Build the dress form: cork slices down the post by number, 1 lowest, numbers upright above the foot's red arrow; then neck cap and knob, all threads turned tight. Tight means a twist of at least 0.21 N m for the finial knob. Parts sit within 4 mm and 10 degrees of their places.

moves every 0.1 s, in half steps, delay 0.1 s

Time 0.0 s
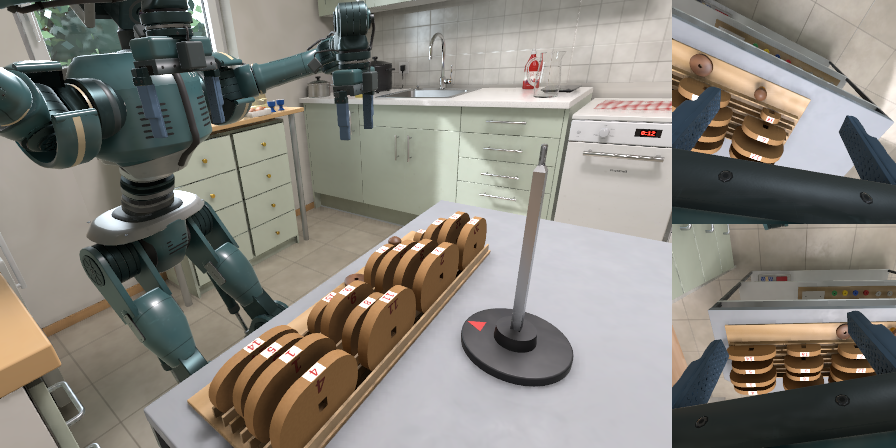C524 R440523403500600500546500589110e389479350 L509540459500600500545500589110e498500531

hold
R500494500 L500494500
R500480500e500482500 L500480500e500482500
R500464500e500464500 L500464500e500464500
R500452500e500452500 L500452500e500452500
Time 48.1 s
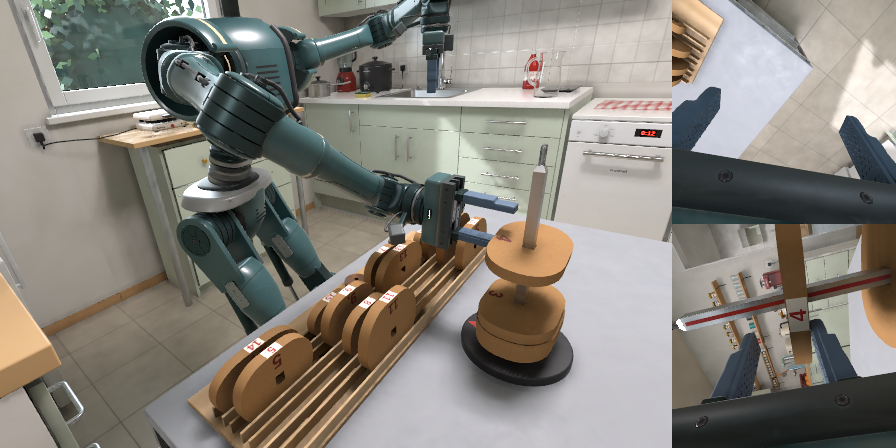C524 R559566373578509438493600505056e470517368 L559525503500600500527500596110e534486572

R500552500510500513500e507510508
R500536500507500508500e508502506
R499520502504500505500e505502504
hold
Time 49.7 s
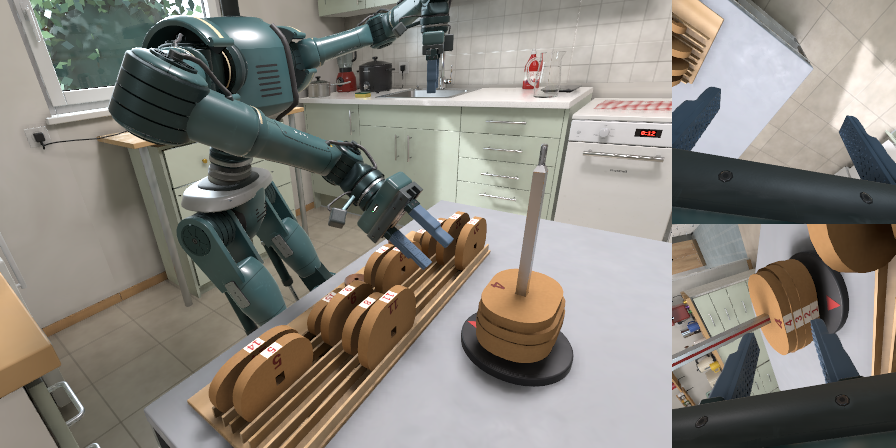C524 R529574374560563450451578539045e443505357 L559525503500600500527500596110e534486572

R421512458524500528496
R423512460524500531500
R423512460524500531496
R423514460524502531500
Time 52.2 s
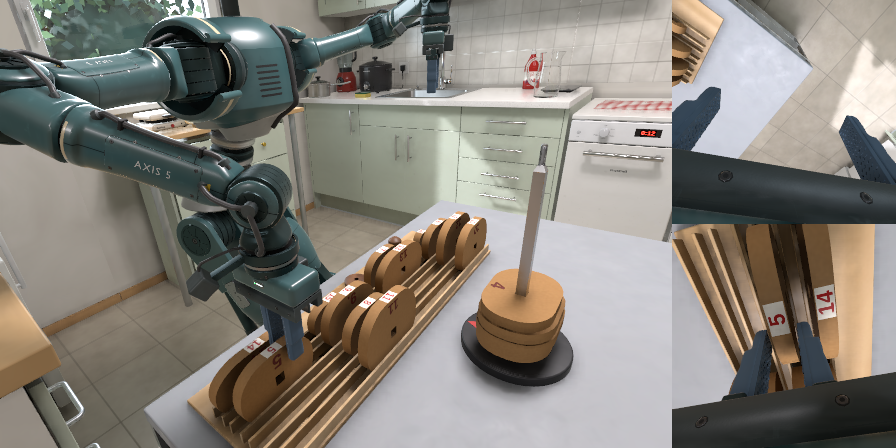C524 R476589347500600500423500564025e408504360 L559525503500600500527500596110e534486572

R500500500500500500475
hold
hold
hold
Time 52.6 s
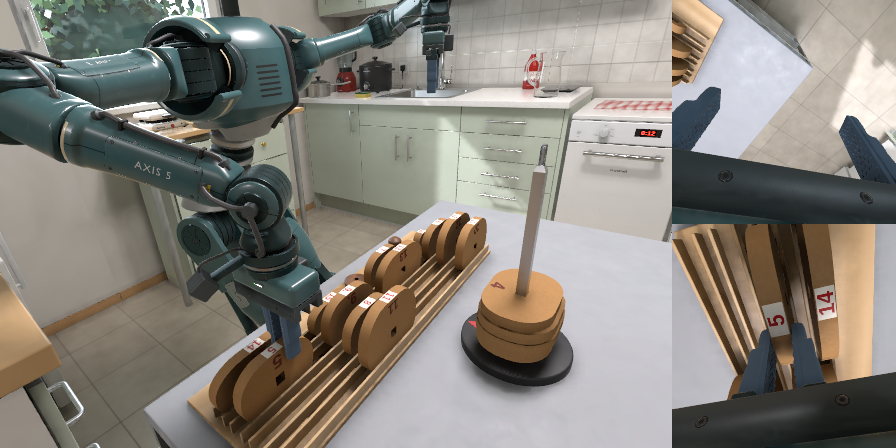C524 R476589347500600500423500563015e408504360 L559525503500600500527500596110e534486572

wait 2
R500476500
R500450500
R500420500
R502406501e476508512
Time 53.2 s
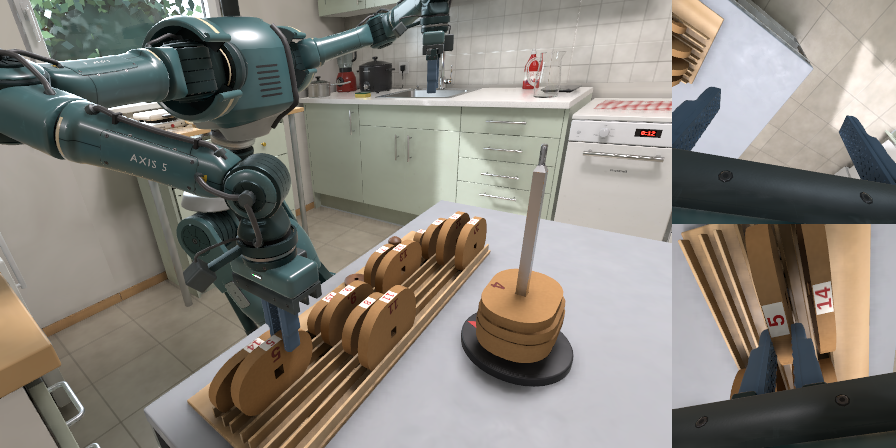C524 R476580347500600500423501564015e405504361 L559525503500600500527500596110e534486572

R516408505495500494500
R536420509486500485500
R554436515480500477500
R565444516478500473500
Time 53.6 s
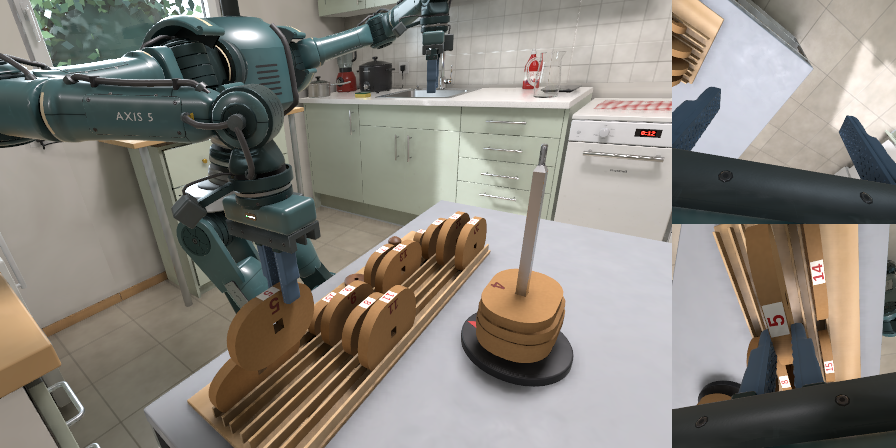C524 R483563349510599491424513563015e403505362 L559525503500600500527500596110e534486572

R570450517476498469500
R571450518474498468500
R570448520476500469500
R571446518476500469500
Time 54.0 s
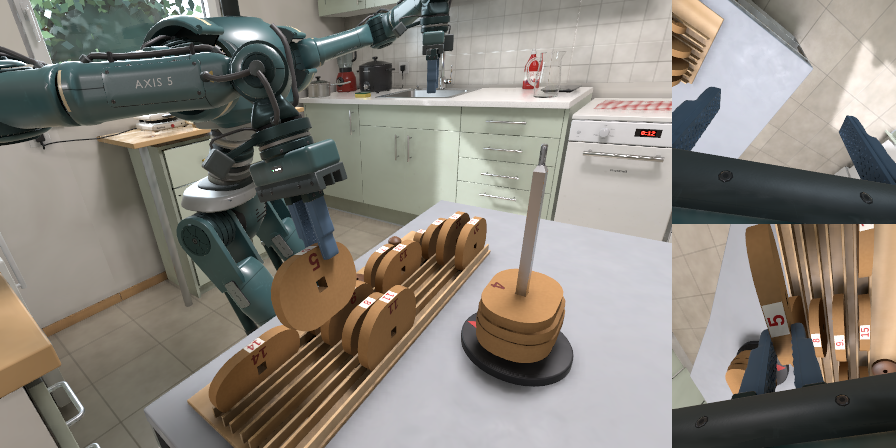C524 R495554352528593476428537558015e406504360 L559525503500600500527500596110e534486572

R568448519476498469500
R568448519474498468500
R568446519474500468500
R568444519476500469500
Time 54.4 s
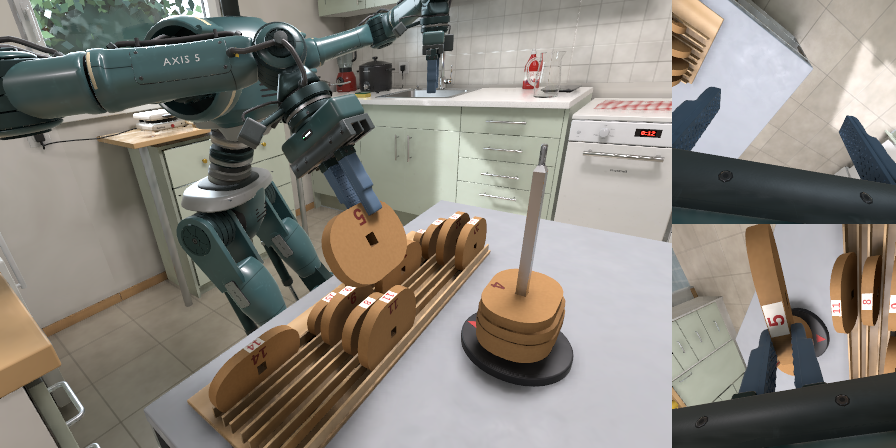C524 R510542356548579461439562549015e412502358 L559525503500600500527500596110e534486572

R569444522476500469500
R567444520474498468500
R567444520474498468500
R567446520476500469500e561482496
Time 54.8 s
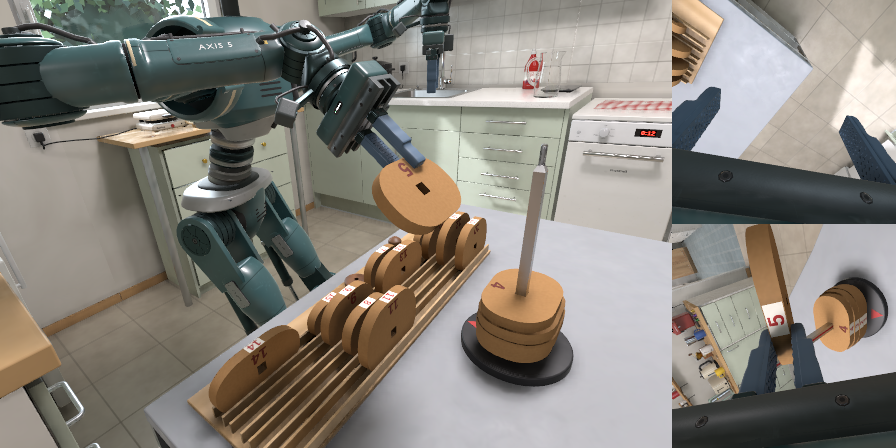C524 R524531360563558448455582535015e423500357 L559525503500600500527500596110e534486572

R567450520476500469500e567480498
R567458520474500468500
R574474525476500469500
R580490527476500469500
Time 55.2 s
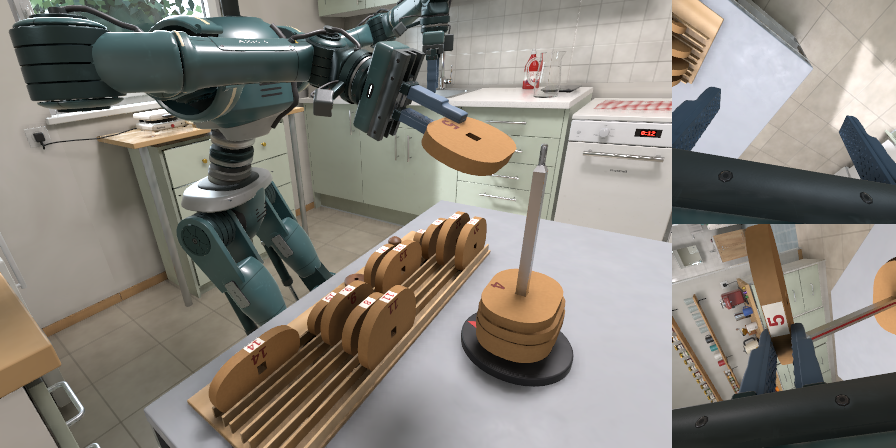C524 R538521365574532440474595520015e438497356 L559525503500600500527500596110e534486572

R586508529476500469500
R580518527478500473500
R563520522481500478500
R544514515488498483500e554514518
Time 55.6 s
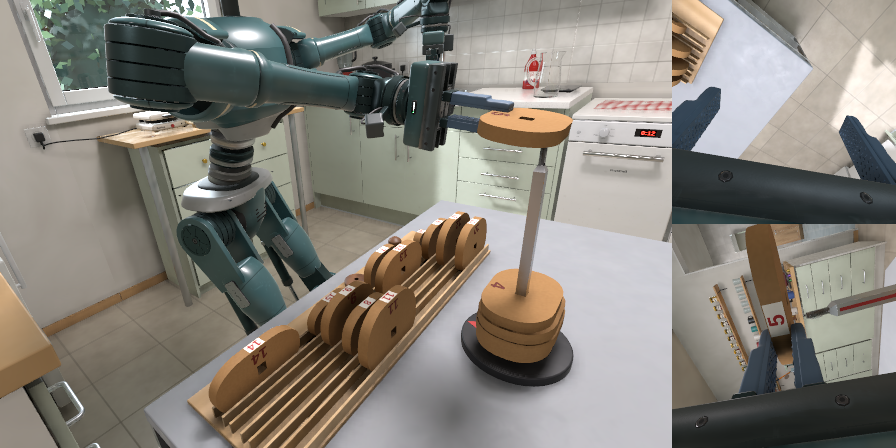C524 R555523371577507437494600504015e457500361 L559525503500600500527500596110e534486572

R523508510e526504512
hold
hold
hold
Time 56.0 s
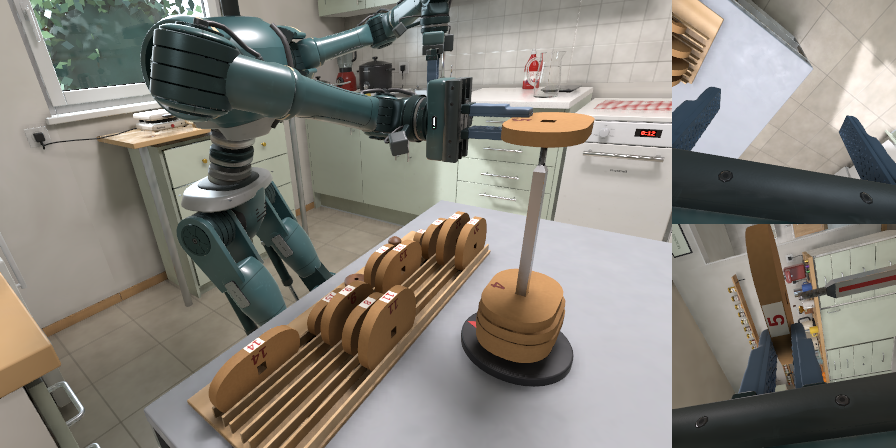C524 R559525372578500438500600500015e461501362 L559525503500600500527500596110e534486572

R500516497
R500536500
R500552500
R500556500
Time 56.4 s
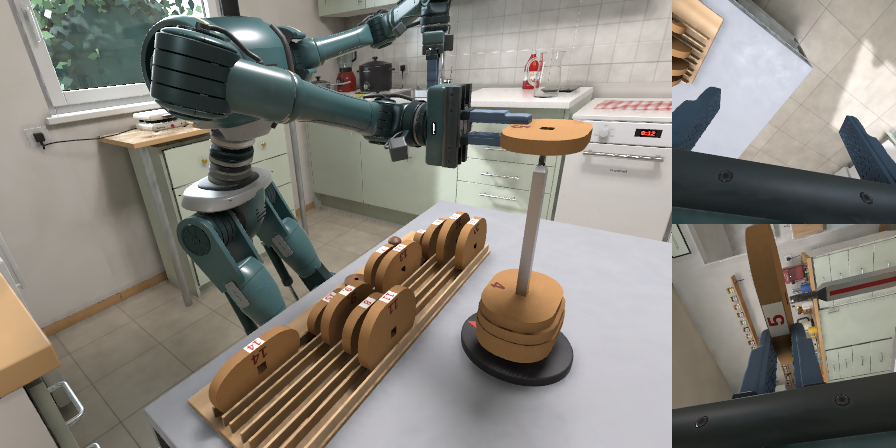C524 R559529372578500438499600500015e462504362 L559525503500600500527500596110e534486572

R500560500e516524509
R500564500e519524512
R500570500e519528512
R500572500500502500540e519530512
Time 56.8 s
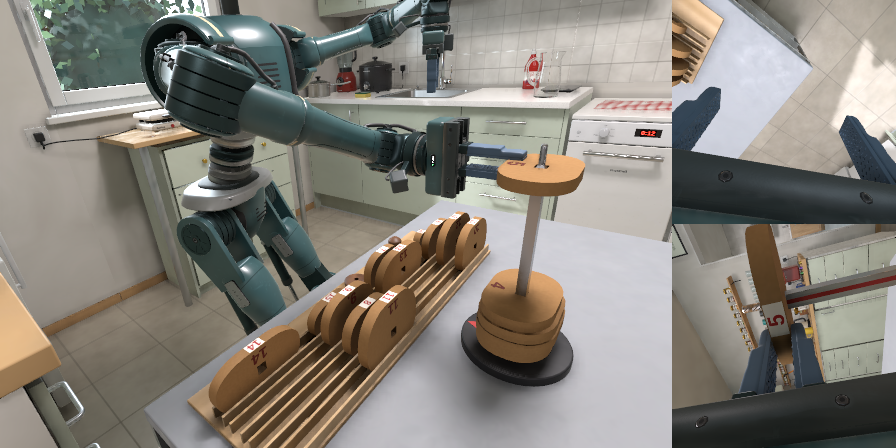C524 R559542372578500438500600499015e465509364 L559525503500600500527500596110e534486572

R500568500500502500540
R500562500502500501540
R500564500507500508540
R500568500511500516532
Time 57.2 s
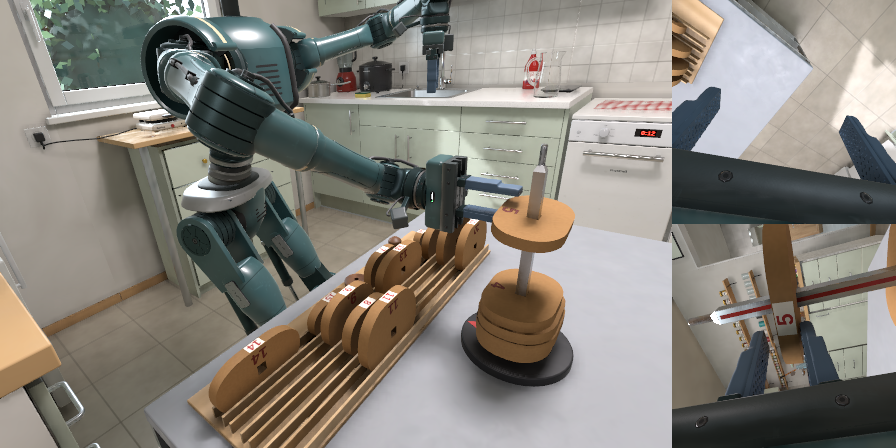C524 R559556372578501437499600500039e468515367 L559525503500600500527500596110e534486572

R500564500514500518500
R500556500512500517500e506506505
R500544500510500513500e506504505
R500532503507500508500e505504504
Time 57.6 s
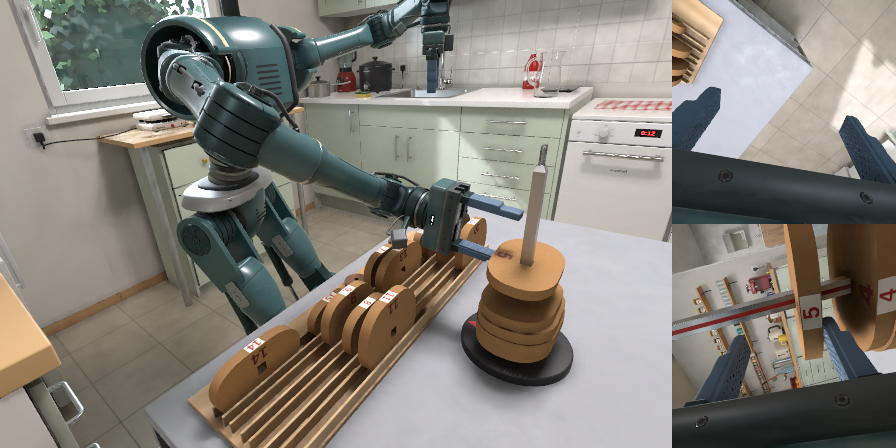C524 R559569372577515438487599509066e469517368 L559525503500600500527500596110e534486572

R499518502504500505500
hold
hold
R486500512
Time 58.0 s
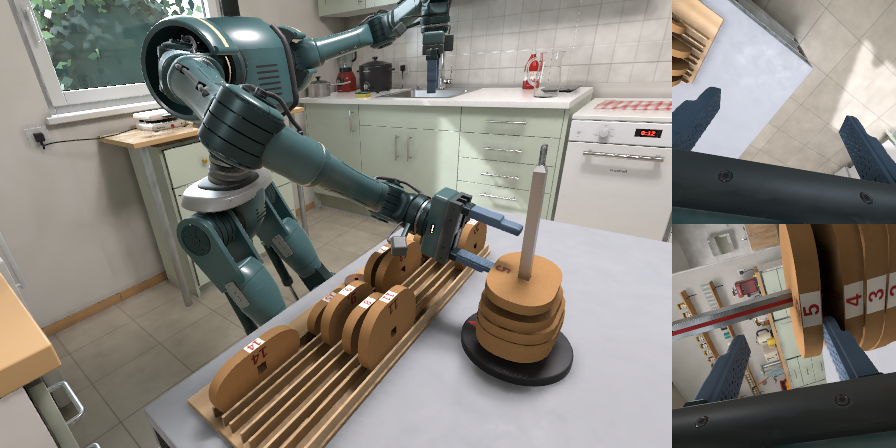C524 R559572372576519438484598511066e470518368 L559525503500600500527500596110e534486572

R472500527503500502496
R476502542509500512500
R491502548517500520492
R499502554522500527500
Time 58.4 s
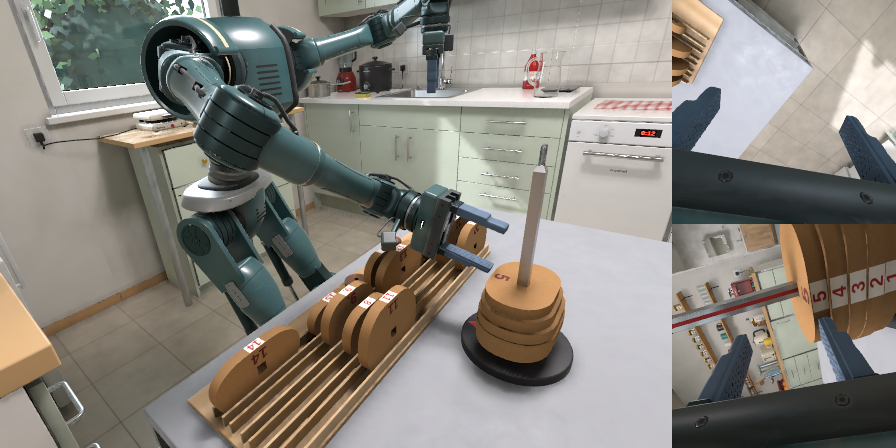C524 R555572378575526439479597515058e469517368 L559525503500600500527500596110e534486572

R500504557524500528496e521478508
R498504559523500530500
R498506559523500530495
R498504559523500530500
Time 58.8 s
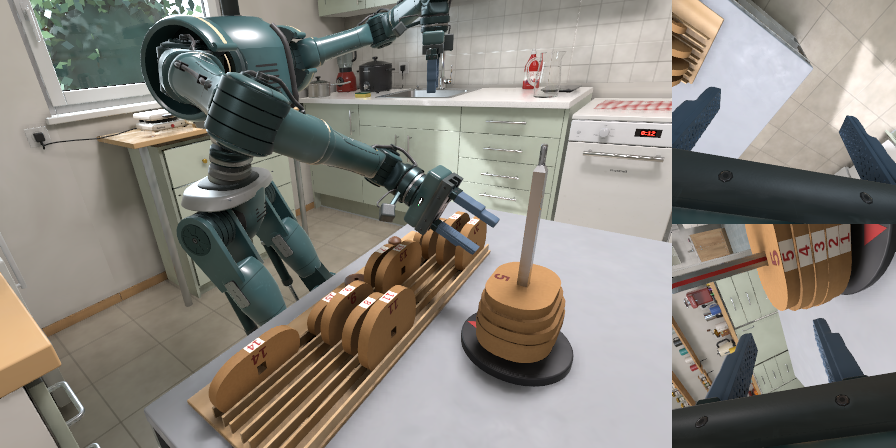C524 R555573390567550446460586531048e474513370 L559525503500600500527500596110e534486572

R496504559524500528495
R496502559524500528500
R496504559523500530495
R497502560523500530500e532488524
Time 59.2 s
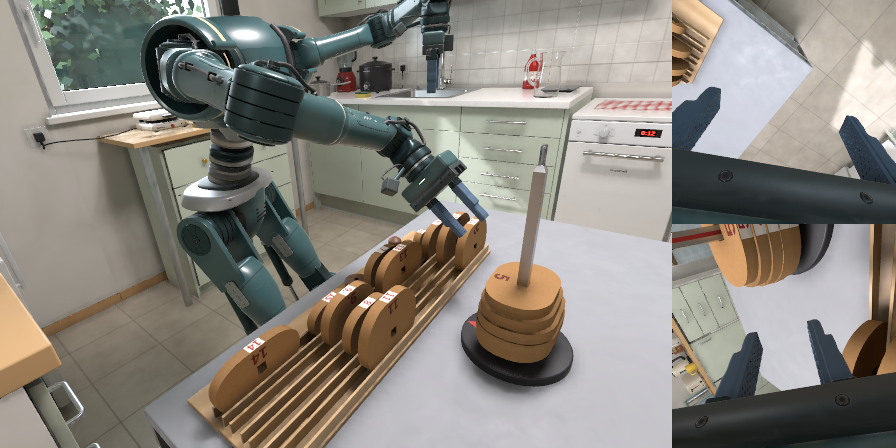C524 R555574403555571456444570545038e479512373 L559525503500600500527500596110e534486572

R496502562523500530495e530486523
R496500559524500528500
R493502560524502528495
R494500561523502530500
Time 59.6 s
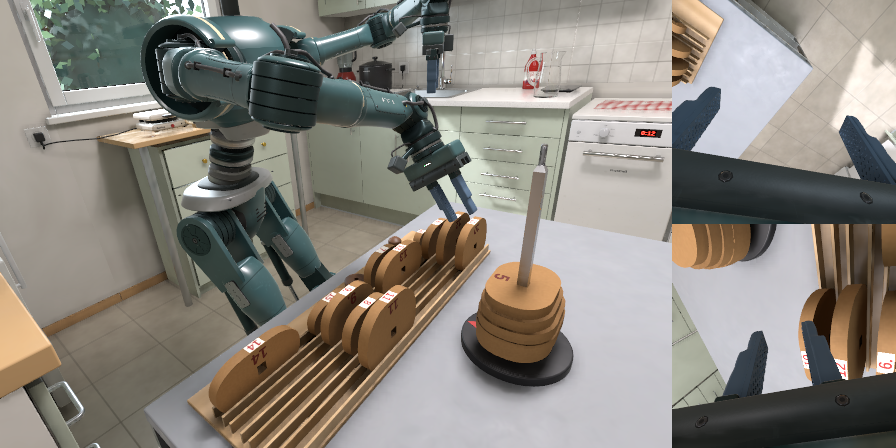C524 R554574415538587469432549555028e485510378 L559525503500600500527500596110e534486572

R495500564524500531496
R494502561526500529500
R494506558524500528500
R494510555522500527500
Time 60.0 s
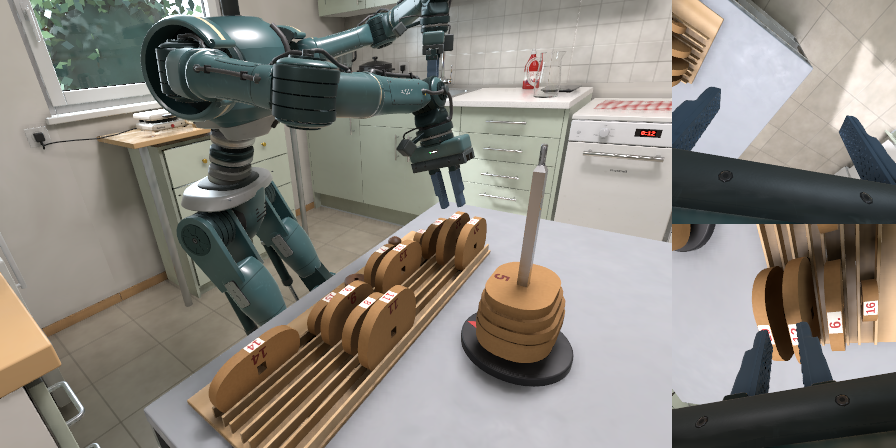C524 R552575430516598487424520562024e491511385 L559525503500600500527500596110e534486572

R494514551519500524500
R496516539516500519500
R497512528512500514500
R499506514507500508500
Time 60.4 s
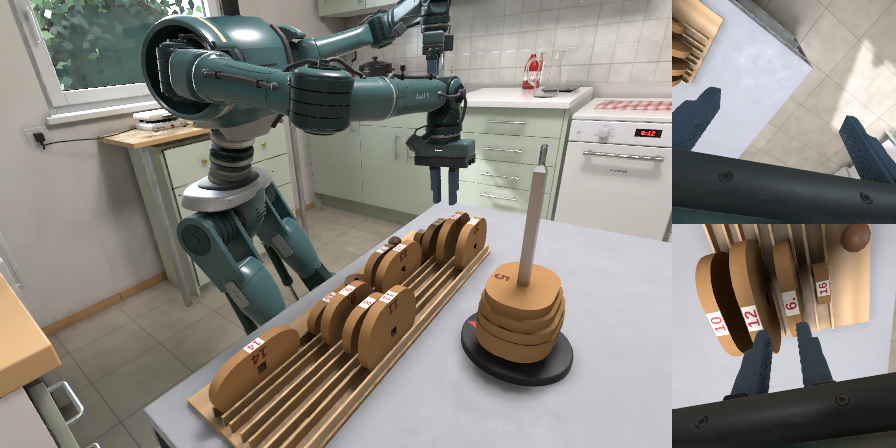C524 R552577438502600498423503563024e494515390 L559525503500600500527500596110e534486572

hold
hold
hold
R502518501
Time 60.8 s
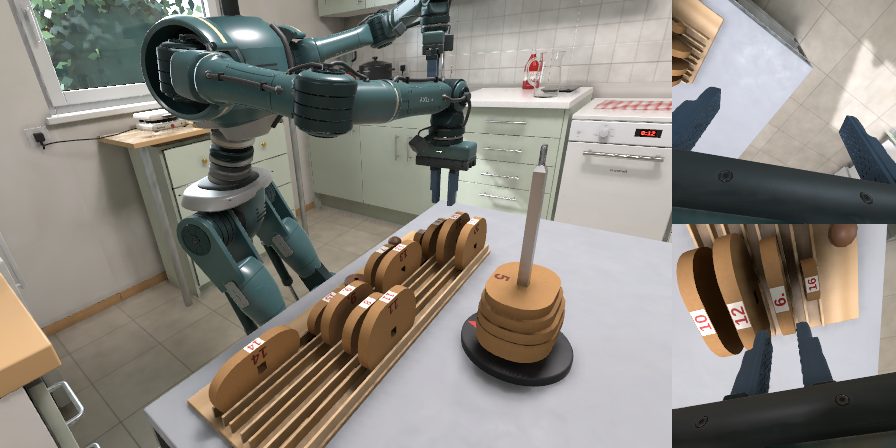C524 R551578439500600500423500563024e495515391 L559525503500600500527500596110e534486572

R502536504e502510507
R500548503
R500548500
R500546500
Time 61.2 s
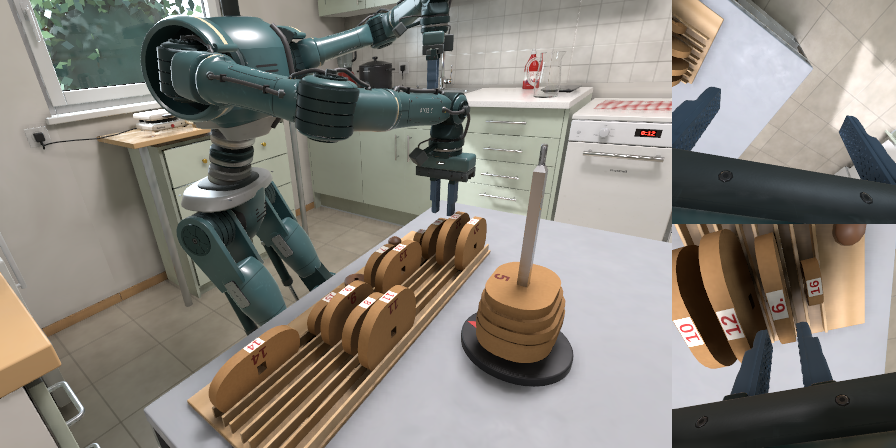C524 R552586439500600500423500564024e495518392 L559525503500600500527500596110e534486572

R500538500
R501522498
R500508500
hold
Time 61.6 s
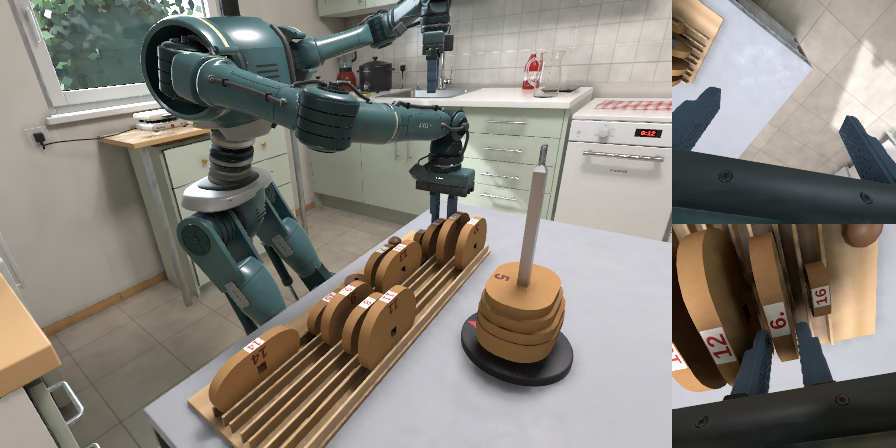C524 R552591439500600500423500563024e495521393 L559525503500600500527500596110e534486572

R499498502500500500476
hold
hold
hold
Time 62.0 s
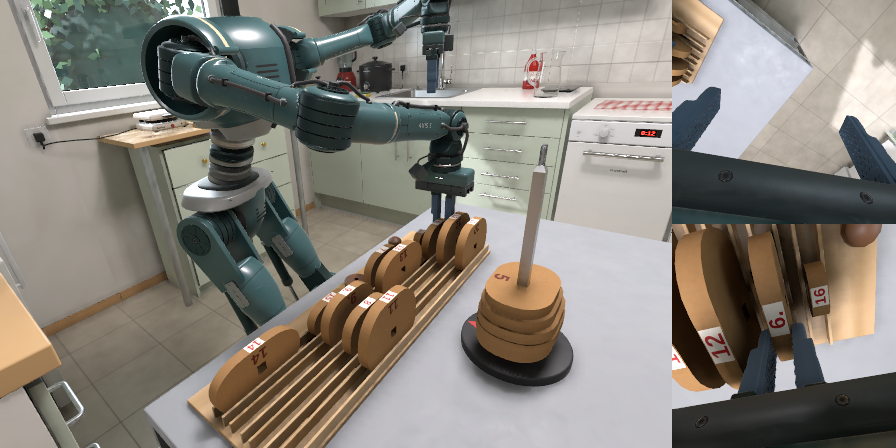C524 R551591439500600500423500563015e495521393 L559525503500600500527500596110e534486572

hold
hold
R501478498
R500452500
R500422500
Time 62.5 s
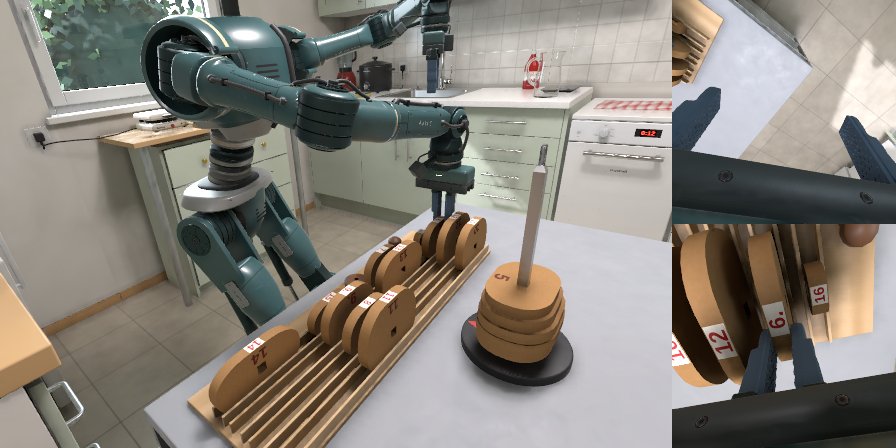C524 R552587439500600500423500563015e495519392 L559525503500600500527500596110e534486572

R498404499e502450487
R501392496e501440486
R499396492497500498500
R500420480490500487500
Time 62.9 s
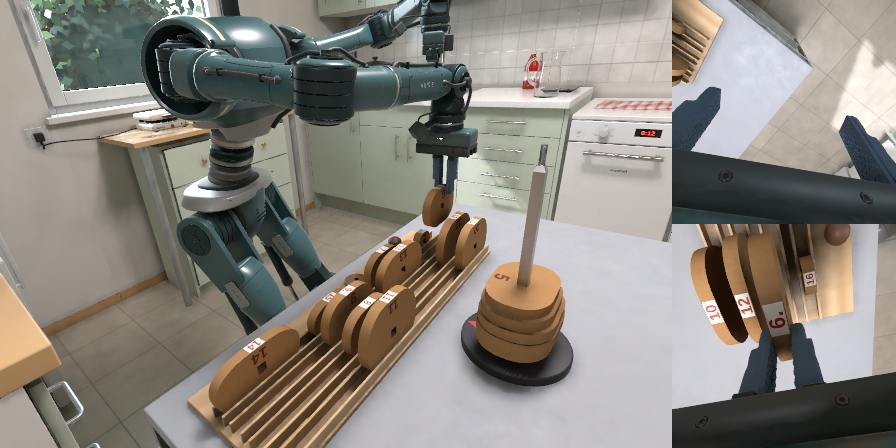C524 R552566438501600499423501563015e495508389 L559525503500600500527500596110e534486572

R502446467481500476500
R502460457476500472500
R502462454474500471500
R503462452474500471500
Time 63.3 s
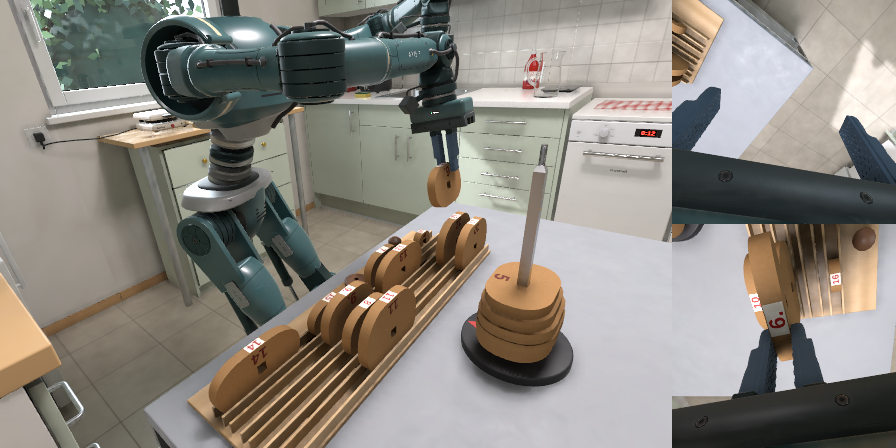C524 R552556430520597484425525561015e491502384 L559525503500600500527500596110e534486572

R504462455474500468500
R502462454474500468500
R502460454476500469500
R502458454474500471500
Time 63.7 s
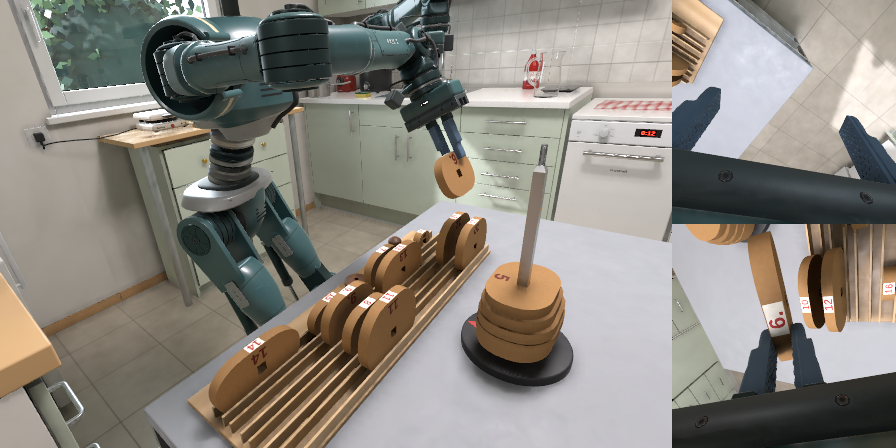C524 R553547421540585467434552554015e486497379 L559525503500600500527500596110e534486572

R502458454474500471500
R501458456474500471500
R499458454476500469500
R501458456474498468500e474484481
